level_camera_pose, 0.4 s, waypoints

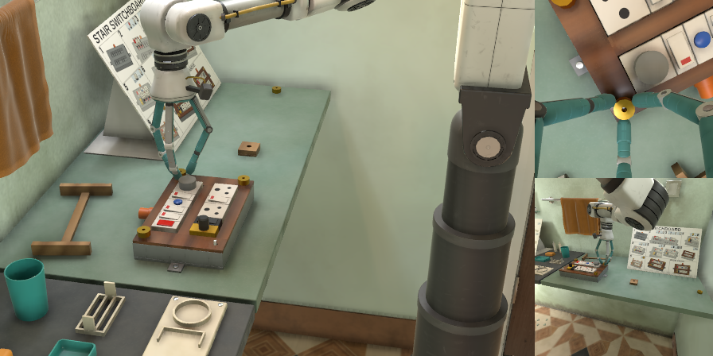R -170 723 1311, 2 100 -9, -93 -1 -36, 21, tips 0 -17 200, 15 8 200, -15 9 199. Base. Camera 779, 0 49 87, 100 1 0
R457681578502600491407499464021t500500500i500500500m500500500 B500500500

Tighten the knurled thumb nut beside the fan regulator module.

R457681578502600491408499462003t500513495i484492493m516491494
